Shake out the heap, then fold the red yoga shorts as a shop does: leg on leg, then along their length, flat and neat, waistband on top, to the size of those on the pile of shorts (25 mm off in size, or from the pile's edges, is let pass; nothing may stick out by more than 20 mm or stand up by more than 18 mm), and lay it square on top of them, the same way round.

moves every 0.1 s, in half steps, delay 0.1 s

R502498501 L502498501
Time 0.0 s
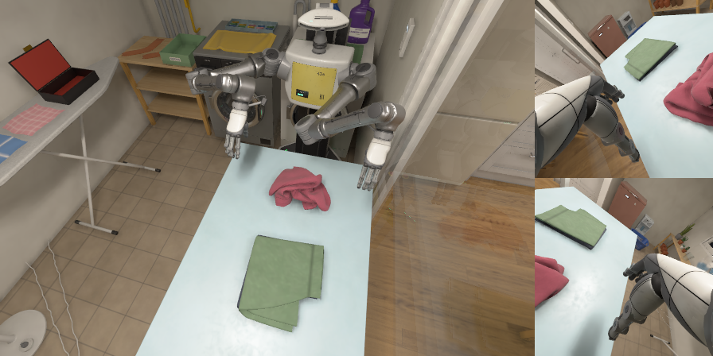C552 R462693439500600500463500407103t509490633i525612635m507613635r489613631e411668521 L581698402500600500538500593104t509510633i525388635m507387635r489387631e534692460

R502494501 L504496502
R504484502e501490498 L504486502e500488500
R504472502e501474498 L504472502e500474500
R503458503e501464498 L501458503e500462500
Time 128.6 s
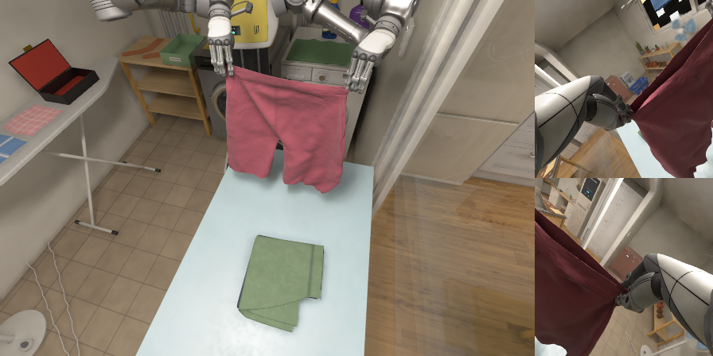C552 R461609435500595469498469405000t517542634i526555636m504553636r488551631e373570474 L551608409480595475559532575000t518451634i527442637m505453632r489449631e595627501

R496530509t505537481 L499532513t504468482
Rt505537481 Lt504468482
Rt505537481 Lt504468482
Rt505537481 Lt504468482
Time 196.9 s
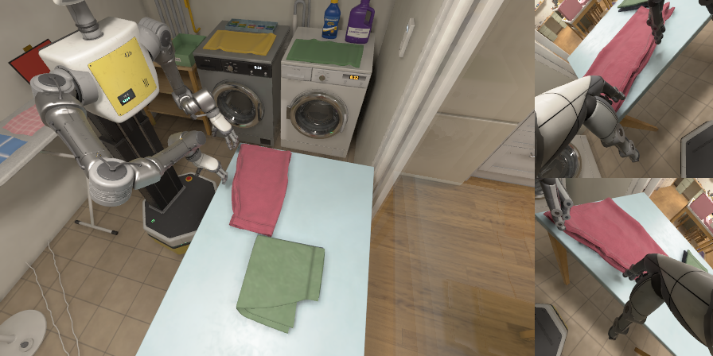C552 R423729428479598501598521494103t509490633i525609636m506613636r488613631e385637353 L431730483485598510417482553104t509510633i525393636m506387635r488387632e371714554

R513498484 L511498485500502500500
R531498467500498500500 L524498469498504499500
R542498455 L535498456498506499500
R547498450 L537500452500508500500
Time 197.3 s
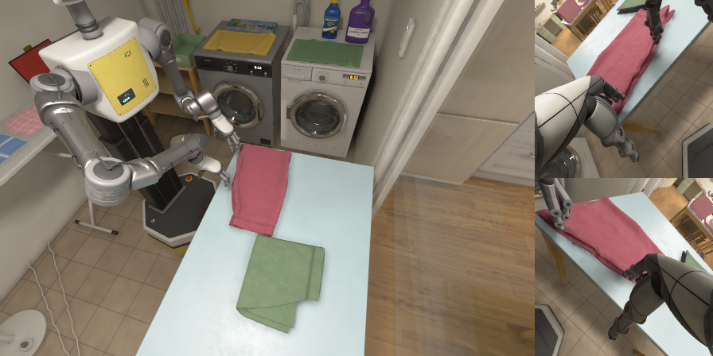C552 R427729424479598501598521495103t509490633i525609636m506613636r488613631e384636352 L434730479486599509418483555104t509510633i525393636m506387635r488387632e375715551

R546498447 L538498451500508500500e564500466
R545498449501498498500 L537496452500506500500e579494483
R543498453 L535496458498506499500e571492484
R539498458 L530498463498506499500e550494478
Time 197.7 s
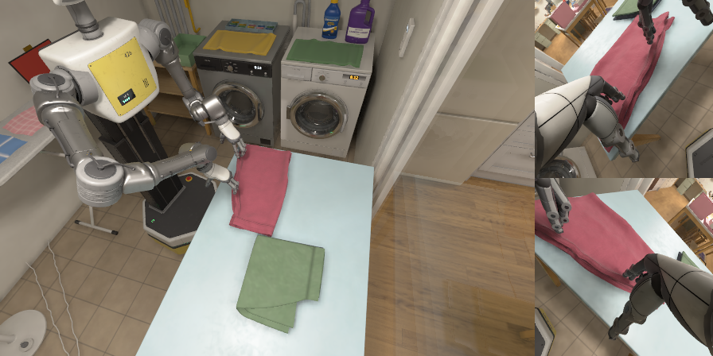C552 R438729413479598501598521496103t509490633i525609636m506613636r488613631e382631350 L443729468486598511421482559104t509510633i525393636m506387635r488387632e388715545

R528498468 L525498471498504499500
R520498478 L515498478
R510502487 L507502488498502499500
R504508495 L502510496
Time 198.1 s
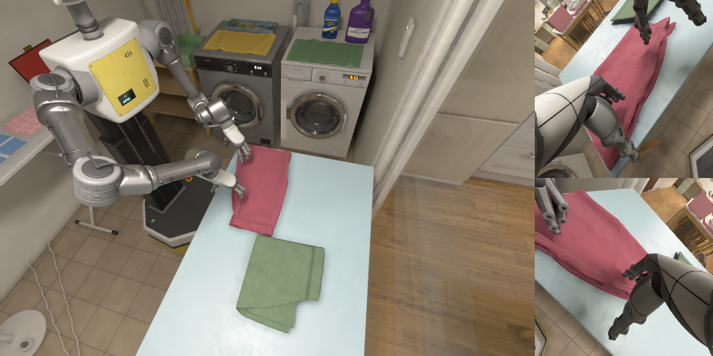C552 R444729406479598501598521496103t509490633i525609636m506613636r488613631e381630349 L448730462486598511423482561104t509510633i525393636m506387635r488387632e395714541

R500524500 L499524502
R497536503 L499536502
R497540503 L499540502
R497536501 L497536501
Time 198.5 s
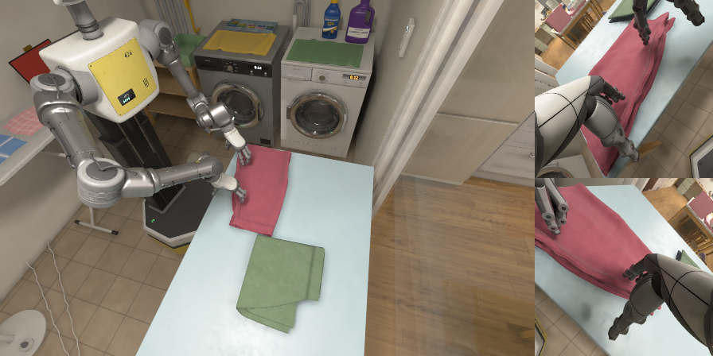C552 R444735406479598501598521496103t509490633i525609636m506613636r488613631e382633350 L448735462486598510423483561104t509510633i525393636m506387635r488387632e394714542

R488522502 L488522502
R478506500 L480506502
R473498502 L472498504
R473498502 L472498504
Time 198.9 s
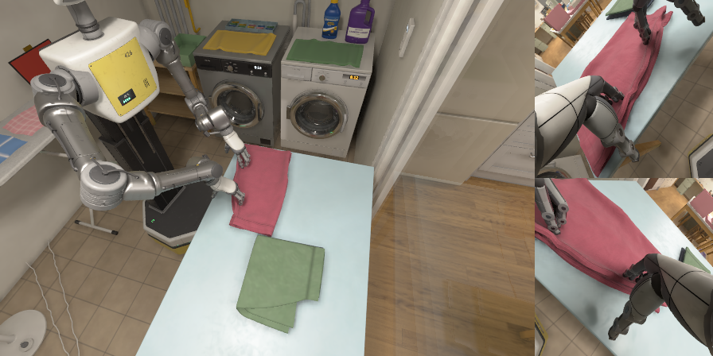C552 R441739406480598501598520496103t509490633i525609636m506613636r488613631e381636350 L445740462486599510423483561104t509510633i525393636m506387635r488387632e391714543

R473498502 L475498503
R474498500500498500500 L475500503
R474500500 L474500505i500495498
R473498502 L472498504i500494498
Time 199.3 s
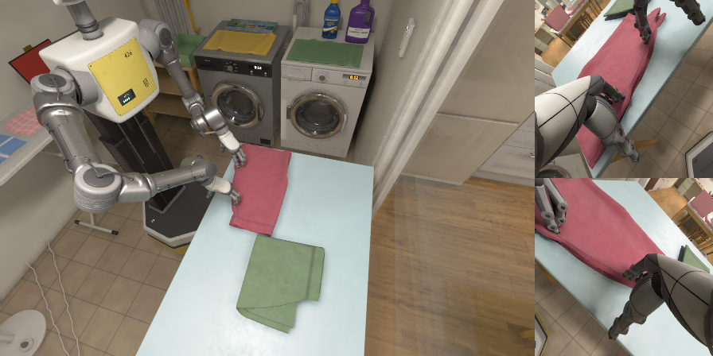C552 R436739406480598501598520496103t509490633i525609636m506613636r488613631e378636348 L440740463486599510423483561104t509510633i525392636m506387635r488387632e387715545

R473498502 L473498502i501493498
R473496502 L472498504
R471492501 L470492505i500498499
R470484500 L470482505
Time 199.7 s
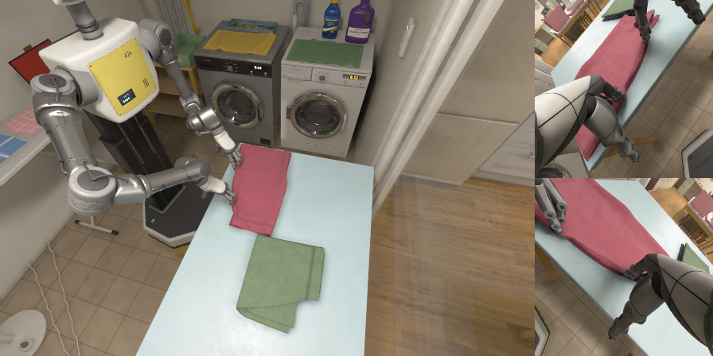C552 R431738406480598501598520496103t509490633i525609636m506613636r488613631e375636346 L435739463486599510423483561104t509510633i525386634m506387635r488387632e383715546

R475472503 L477472503i500501500
R484464502 L484466502e510500491
R488460502 L488462502e528498496
R491464501 L490464502e528498494
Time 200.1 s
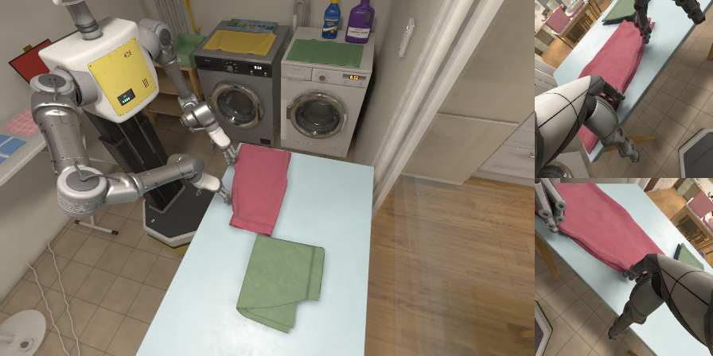C552 R426733406480598501598520496103t509490633i525609636m506613636r488613631e372633343 L430733464486599510423483561104t509510633i525392636m506387635r488387632e381715545

R493476501 L495476502
hold
hold
hold
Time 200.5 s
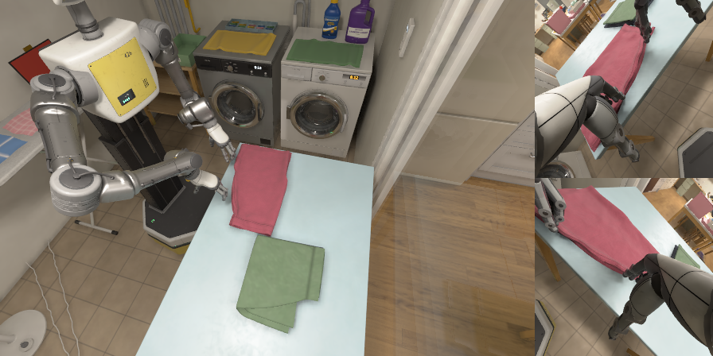C552 R425729406480598501598520496103t509490633i525609636m506613636r488613631e371630342 L429729464486599510423483561104t509510633i525392636m506387635r488387632e384715545

R511498511498506499500t501505501i500500499m500497500r500496500 L518498503500504500500t501494501i500498499m500504500r500503500
R522498520498512499500t501508501i500496500m500493500r500493500 L538498503499506497500t501491501i500502499m500507500r500507500
R530498527497518497500t502510500i500494499m500490500r500490500 L552498504497508497500t502489500i500505499m500510500r500509500
R533498529497520497500t502509500i500496499m500490500r500490500 L560498505496510498500t501491500i500506499m500510500r500510500
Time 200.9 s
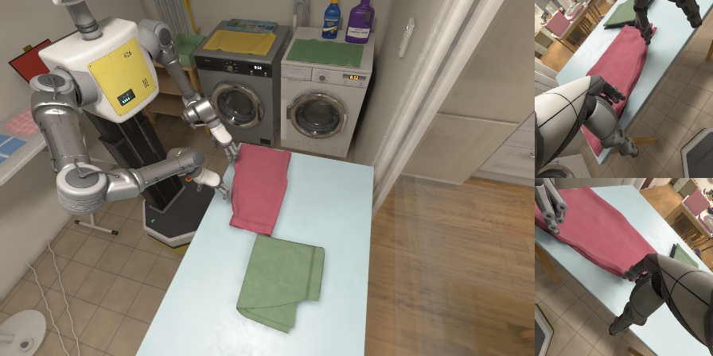C552 R428729408480598502598520490092t510497634i524603637m506607636r488608631e373631344 L435729464488599510425484564092t510502634i524395637m506393635r488392631e388715545

R537496530497522497500t500502500i501497498m500496500r500495500 L567496506496510498500t500497500i500502499m500505500r500505500
R540498534495522496500t500503500i501500499m500496500r500496500 L571496506497510497500t500498500i500503500m500504500r500505500
R543498537496524494500i500498500m500497500 L578496506495512496500t500496500i500501500m500501500
R544498540496526494500t500504500i500499500m500499500 L582496506495514496500t500489500i500504501m500502500
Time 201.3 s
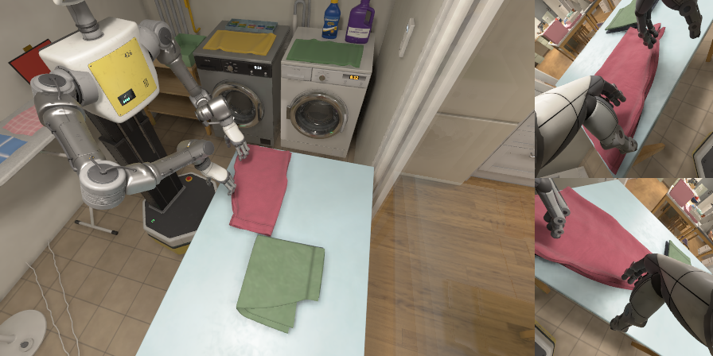C552 R437729415483599502595517474080t511503634i525600636m506599636r488599631e381636350 L449729465489599509430486570079t511496634i524400636m506401635r488401631e398713547

R546496541496528494500t500512500i499493500m500497499 L586496507495514496500t500501500i500502500
R548496541496528494500t500499500i500499500m500499500 L588496506495514496500t499504500
R550496542496528494500 L588496506495514496500
R552496543496530494500i500502500 L590496507495514496500
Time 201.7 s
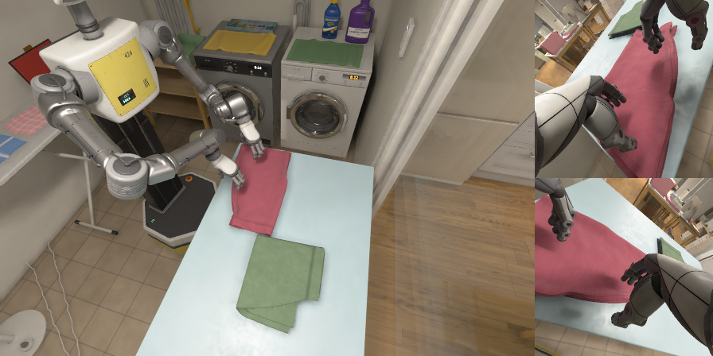C552 R447728423487599503588513455072t512508634i525597636m506597635r488599631e391641360 L468729466492599507438489577076t511495634i524402636m506402635r488402631e410708550

R552498543496530494500t500498500 L591496505495514496500
R550498542494530493500 L591496505493514495500
R550496542495528491500 L591494505493514495500
R548496541497528492500 L588494506496514494500
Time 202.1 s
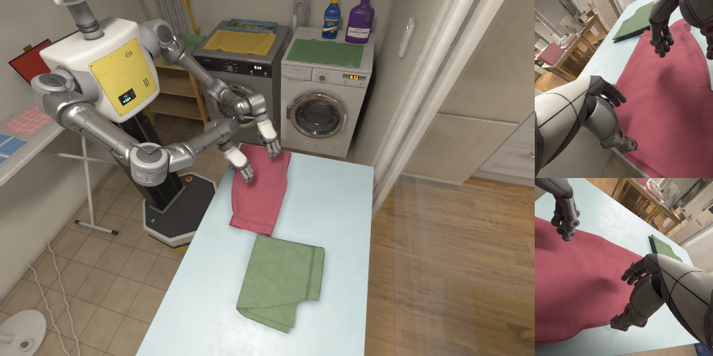C552 R459728432492600502577508436077t511504634i525598636m506597635r488599631e401645375 L488729467495600504446494584077t511496634i524402636m506402635r488402631e423701551

R546496541496528494500 L585494505496514494500
R545496538496526494500 L581496503495514496500
R542498535496524494500 L576496503495512496500
R540498534498524495500 L572496504495510496500
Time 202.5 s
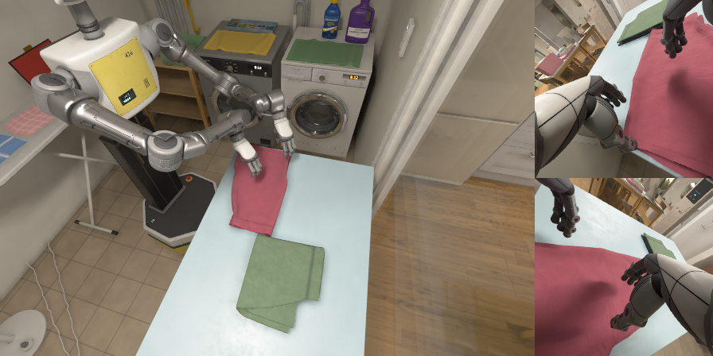C552 R469728441496600501563503422077t511504634i525598636m506597635r488598631e408647390 L507728468498600502455497589077t511496634i524402636m506402635r488402631e435694550

R536496532498522495500 L566496503497510497500
R532496528498520495500 L561494504497510497500
R527496524498518495500 L553494502497510497500
R522496520498514495500 L543496500497508497500
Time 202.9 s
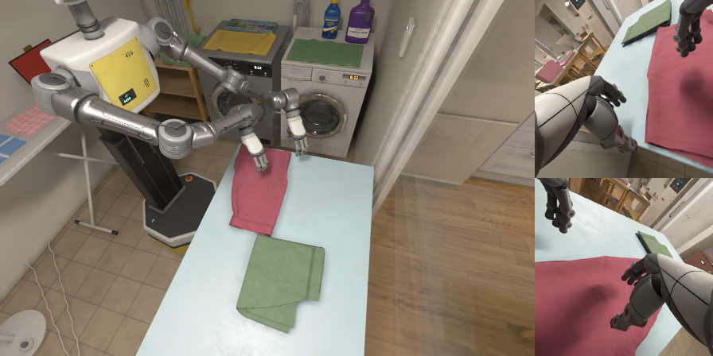C552 R478728447499600500549500413077t511504634i525598636m506597635r488598631e413648404 L521728468499600499462500592077t511496634i524402636m506402635r488402631e444686546

R512498512497508497500 L524496499
R503498503
hold
L496496500501500498500
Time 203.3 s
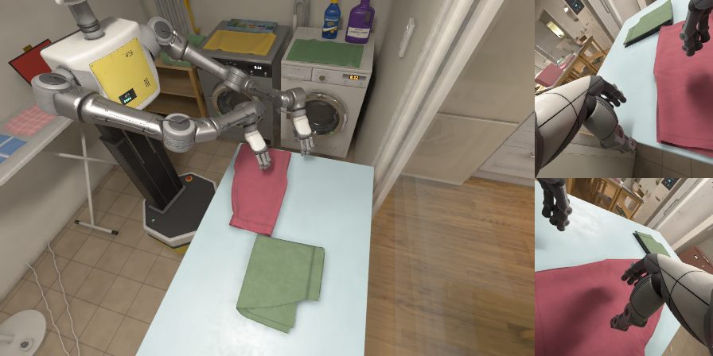C552 R480728450500600498545498411077t511504634i525598636m506597635r488598631e414648412 L526728468500600498465502593077t511496634i524402636m506402635r488402631e448683543

hold
hold
R497498497
L496498498
L496498498
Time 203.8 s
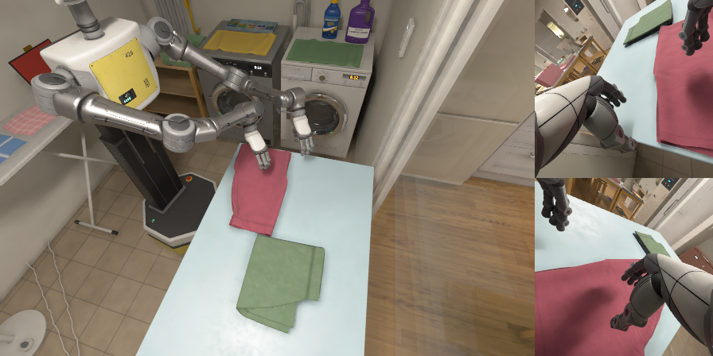C552 R480728449500600498545498411077t511504634i525598636m506597635r488598631e414648411 L526727469501600498465502593077t511496634i524402636m506402635r488402631e447683544

hold
hold
B499502497
B496509489
B491519477
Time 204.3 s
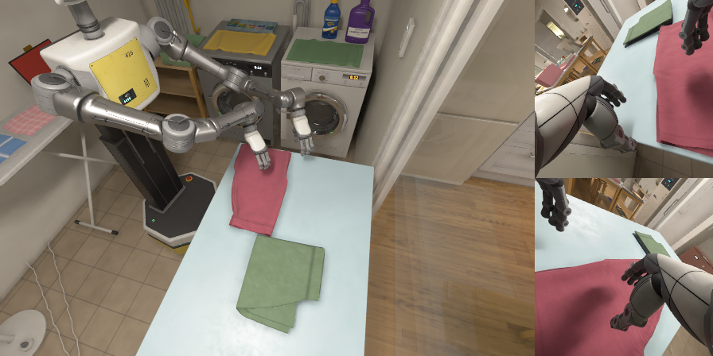C552 R480728449500600498545498411077t511504634i525598636m506597635r488598631e414648411 L526728468501600498465502594077t511496634i524402636m506402635r488402631e448683544

B486530464
B483539453
B480547443
B477553435
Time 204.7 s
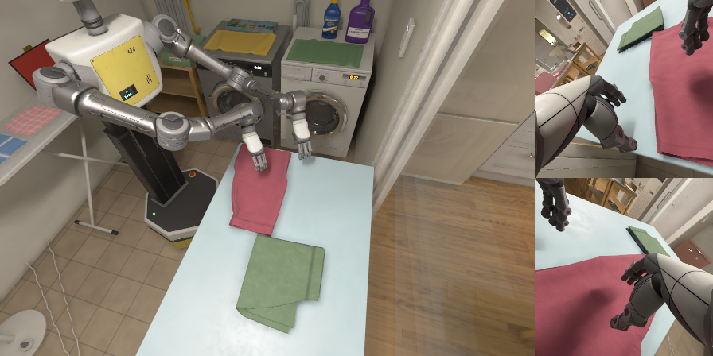C552 R476727447500600498536498407077t511504634i525598636m506597635r488598631e407648416 L524727462501600498474502597077t511496634i524402636m506402635r488402631e453683545

B475559428
B475562424
B475564422
B474564423
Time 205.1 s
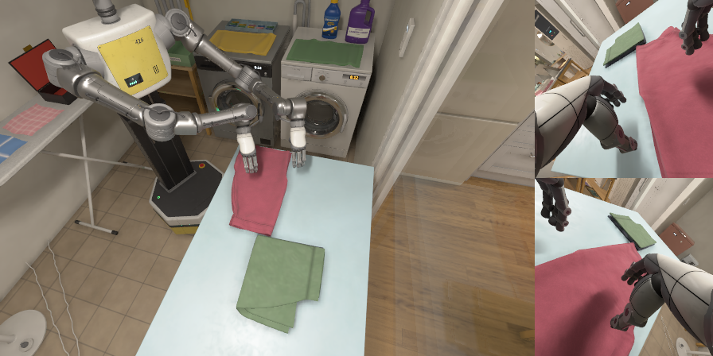C552 R468727444500600498516498401077t511504634i525598636m506597635r488598631e394648428 L518727449500600498494502600077t511496634i524402636m506402635r488402631e466683544

B475562425
B476558429
B478552436
B480545445
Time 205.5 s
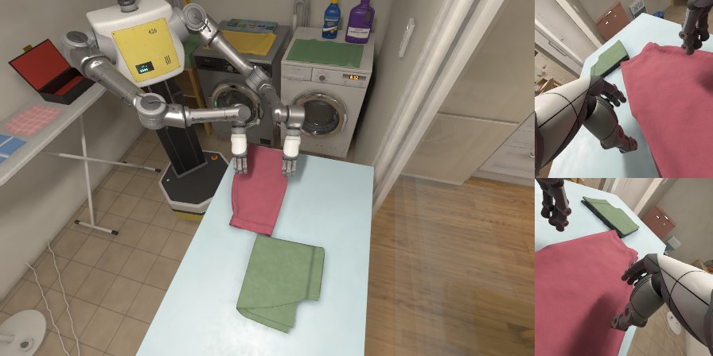C552 R460727443499600498494498400077t511504634i525598636m506597635r488598631e383648443 L509727437500600498516502599077t511496634i524402636m506402635r488402631e478683541

B484537455
B488527466
B492517478
hold
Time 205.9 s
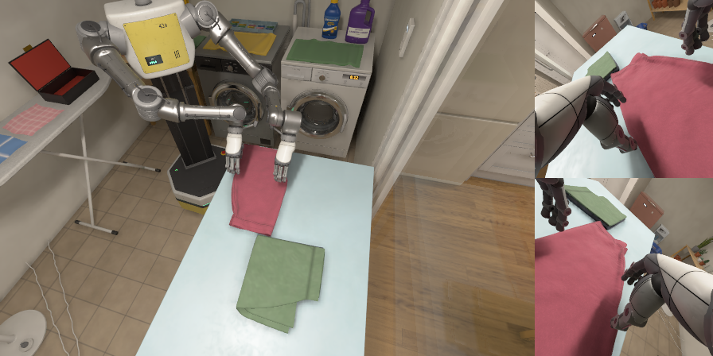C552 R454727443499600498480498402077t511504634i525598636m506597635r488598631e378648454 L502728431500600498530502595077t511496634i524402636m506402635r488402631e486683538

hold
hold
hold
hold
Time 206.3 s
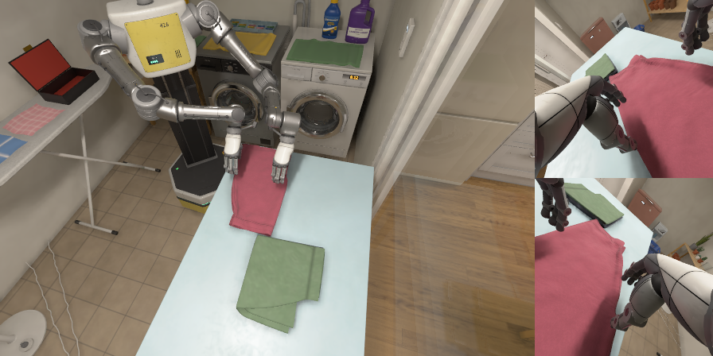C552 R453728443499600499479499402077t511504634i525598636m506597635r488598631e377648455 L500728429500600498531502595077t511496634i524402636m506402635r488402631e487683537

hold
hold
hold
hold
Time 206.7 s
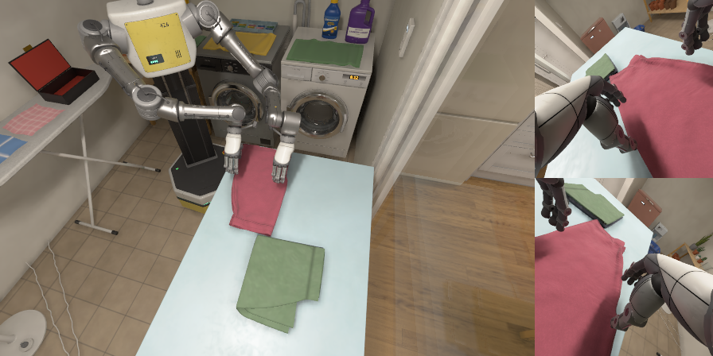C552 R453728443499600498479498402077t511504634i525598636m506597635r488598631e377648455 L501728430500600498531502595077t511496634i524402636m506402635r488402631e487683537

R497508501 L496506500
R498518499 L496516498
R497524497 L496526498
R497528497 L495528496
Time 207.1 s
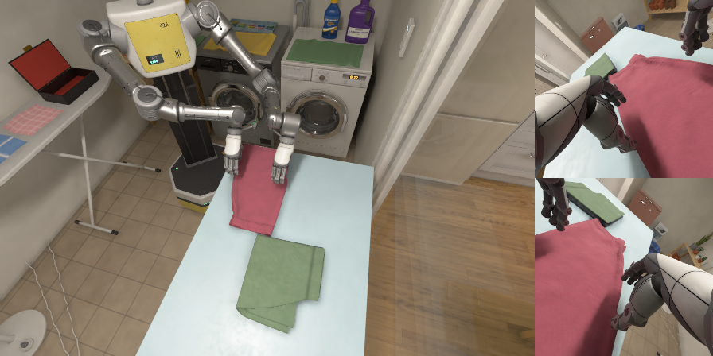C552 R453730443499600499479498402077t511504634i525598636m506597635r488598631e378649456 L500729429500600498531502595077t511496634i524402636m506402635r488402631e486683537

R496530498 L495528496
R496530498499500497500 L496528498
R496526498 L497526501
R496524500 L497526501
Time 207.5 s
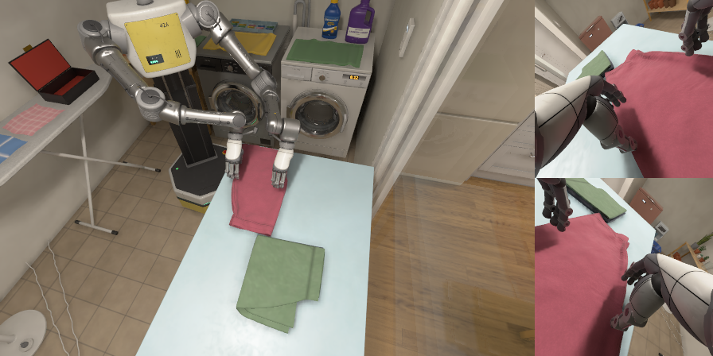C552 R453736442499600498479498402077t511504634i525598636m506597635r488598631e378653458 L500736428499600498531502595077t511496634i524402636m506402635r488402631e484684536

R497522501 L497520501
R497518501 L497518501
R497514501 L497514501
R497510501 L497510501r500501500
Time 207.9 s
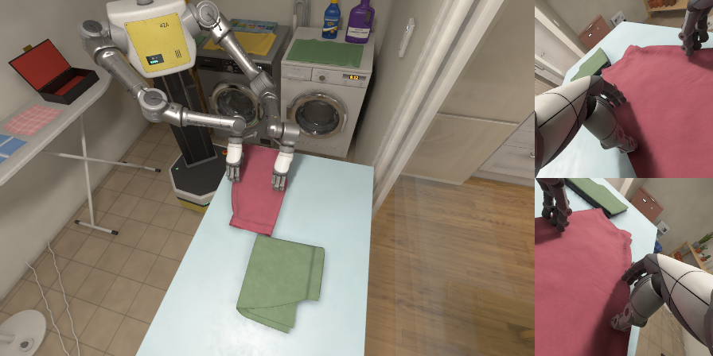C552 R453741442500600498479498402077t511504634i525598636m506597635r488598631e379655461 L500741428499600498531502595077t511496634i524402636m506402635r488402631e483685535

Lt500495500i500502500m500502500r500504500
Rt500502500m500499500r500497500 Lt500491500i500505500m500503500r500505500
R497498503t500507500i500497500m500498500r500494500 L497498503t500491500i500505500m500503500
Rt500511500i500495500m500496500 Lt500494500i500504500m500504500r500505500
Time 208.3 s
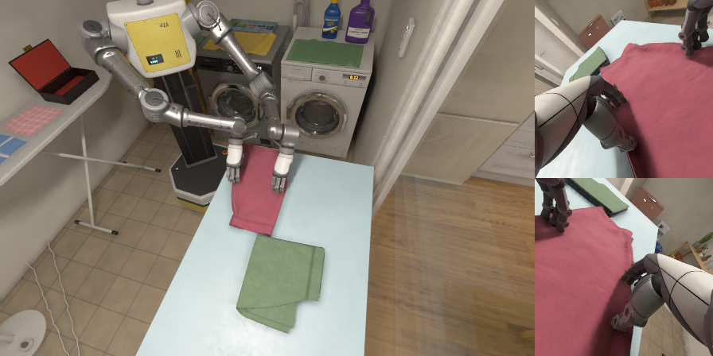C552 R453743442500600498479498402076t511505634i525598636m506597635r488598631e379656461 L500743428500600498531502595071t512492634i524405636m506404635r488405631e482686535

Rt500508500i500495500r500496500 L497498501t500498500i500503500m500504500r500506500
Rt500504500i500496500m500496500r500496500 Lm500504500r500506500
Rt500503500i500496500m500495500r500494500 Li500502500m500503500r500504500
Rt500501500r500495500 Lr500503500
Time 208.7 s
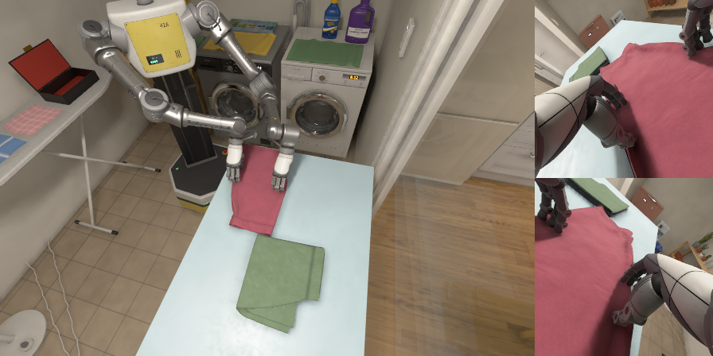C552 R453743442500600498479498402062t512514634i524592636m506593636r488591631e379656461 L500743428500600498531502595062t512487634i524409636m506408635r488412631e482686535

R497500501m500497500r500496500 L497500501m500502500
R499502502i500498500m500497500r500496500 L497502501r500502500
R499502502 L497502503
hold
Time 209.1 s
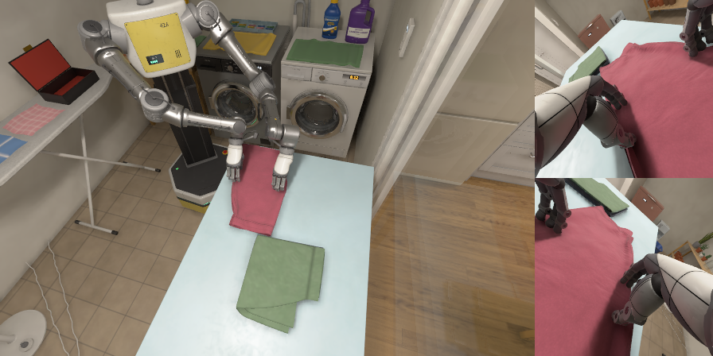C552 R453743442500600498479498402058t513514634i524589636m506589636r488585631e379656462 L500743428500600498531502595061t512488634i524410636m506411635r489415632e482686535

Rr500498500 Lr500501500
Rm500499500 L499500502i501501500
hold
Li500501500r500501500
R497500501t500508499i500495499m500497499 Lt500493500i500505500m500503500
Rt501520497i500488499m500493499 Lt501480497i499511499m500507499
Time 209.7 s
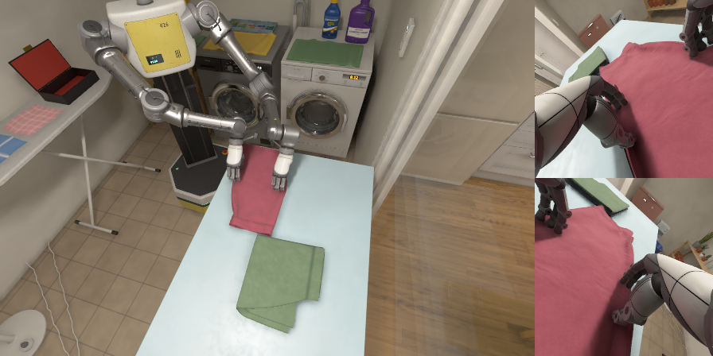C552 R453744442500600498479498402056t513515634i524588636m506587636r488582631e379656462 L500744428500600498531502595060t512487634i525411636m506411635r489416632e482686535

Rt503533492i499481497m500489498r500498500 Lt503467493i499519497m500511498r500502500
Rt503534490i499480496m500486498r500495500 Lt503465489i499521495m500514497r500505500
Rt502524491i499483496m500486497r500492500 Lt502474491i499518496m500514498r500508500
Rt500514495i499488497m500488498r500491500 Lt500486495i499512498m500512499r500510500
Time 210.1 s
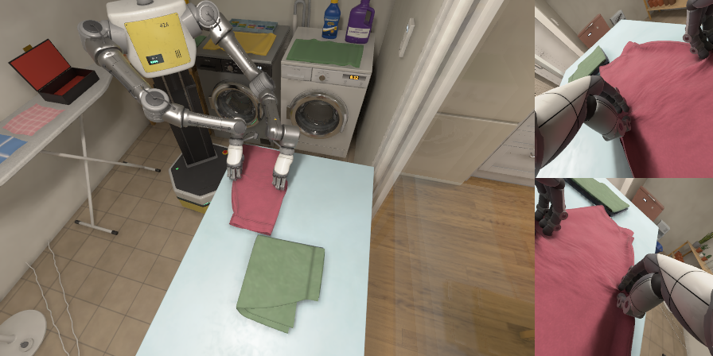C552 R453744442500600498479498402004t519549626i524566632m506574633r488578631e379656462 L500744428500600498531502595006t519452626i524434632m506425633r489420632e482686535

Rt499510497i499489498m500491499r500491500 Lt499491498i499510498m500509499r500510500
Rt499511496i499488497m500493499r500493500 Lt499489496i499512497m500508499r500509500
Rt500513495i499486496m500492499r500494500 Lt500487495i499514496m500507499r500507500
Rt500515494i499485495m500492498r500495500 L497498501t500486494i499515495m500506499r500506500
